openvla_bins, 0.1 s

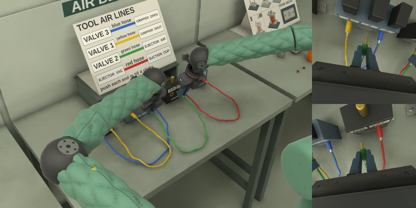R 110 -44 1558, -30 63 72, 78 -27 56, 13. L -24 23 1474, -7 52 85, 77 -52 38, 12. Base. Camera 1038, -1 -77 -63

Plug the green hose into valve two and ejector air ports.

126 133 135 128 128 128 1 127 134 134 128 129 129 0 128 128 128
